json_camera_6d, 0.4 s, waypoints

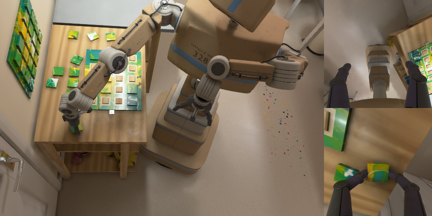R -403 86 1364, -14 43 89, 37 86 -36, 45, tips 0 -31 146, 0 30 146. L 122 32 1162, -13 43 89, -92 -40 6, 126, tips 0 75 146, 0 -74 147. Base. Camera 1328, 14 -43 -89
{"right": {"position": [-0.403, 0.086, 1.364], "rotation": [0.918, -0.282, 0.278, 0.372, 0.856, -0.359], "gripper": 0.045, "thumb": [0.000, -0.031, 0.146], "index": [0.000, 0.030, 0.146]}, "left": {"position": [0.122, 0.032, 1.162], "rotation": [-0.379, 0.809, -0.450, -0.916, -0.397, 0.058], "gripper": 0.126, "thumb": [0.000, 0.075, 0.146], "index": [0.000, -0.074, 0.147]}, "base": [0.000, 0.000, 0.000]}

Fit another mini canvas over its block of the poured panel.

{"right": {"position": [-0.375, 0.048, 1.353], "rotation": [0.812, -0.469, 0.347, 0.569, 0.771, -0.286], "gripper": 0.030, "thumb": [0.000, -0.018, 0.143], "index": [0.000, 0.013, 0.142]}, "left": {"position": [0.122, 0.032, 1.162], "rotation": [-0.379, 0.809, -0.449, -0.916, -0.398, 0.057], "gripper": 0.126, "thumb": [0.000, 0.075, 0.146], "index": [0.000, -0.074, 0.147]}, "base": [0.000, 0.000, 0.000]}
